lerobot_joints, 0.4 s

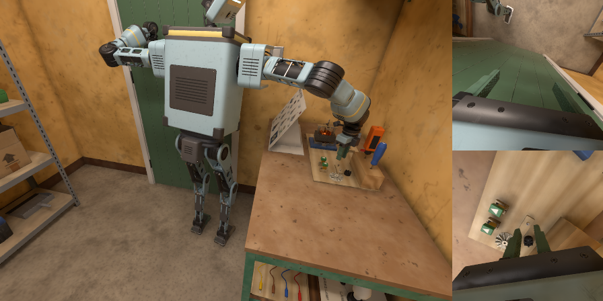R joints 95 126 -117 98 -90 57 -87, 56 -688 74, 1 0 -100, 84 -55 1, 26. L joints 106 113 -65 127 -74 113 -148, 191 515 368, 1 0 -100, -26 96 0, 110. Torso joints 499. Base. Camera -931 -560 602, 77 37 -52, 45 -90 1
{"right_j1.pos": 95.1, "right_j2.pos": 126.4, "right_j3.pos": -117.0, "right_j4.pos": 97.8, "right_j5.pos": -89.6, "right_j6.pos": 56.7, "right_j7.pos": -86.7, "right_grip.pos": 24, "left_j1.pos": 106.1, "left_j2.pos": 113.2, "left_j3.pos": -65.2, "left_j4.pos": 127.0, "left_j5.pos": -73.6, "left_j6.pos": 112.7, "left_j7.pos": -147.9, "left_grip.pos": 100, "t1.pos": 499.0, "forward.pos": 0.0, "left.pos": 0.0, "turn_left.pos": 0.0}

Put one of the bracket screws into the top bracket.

{"right_j1.pos": 97.1, "right_j2.pos": 122.8, "right_j3.pos": -124.0, "right_j4.pos": 94.3, "right_j5.pos": -89.5, "right_j6.pos": 51.4, "right_j7.pos": -86.7, "right_grip.pos": 24, "left_j1.pos": 106.0, "left_j2.pos": 113.1, "left_j3.pos": -65.2, "left_j4.pos": 127.0, "left_j5.pos": -73.6, "left_j6.pos": 112.7, "left_j7.pos": -147.9, "left_grip.pos": 100, "t1.pos": 499.0, "forward.pos": -0.1, "left.pos": -0.1, "turn_left.pos": 0.0}
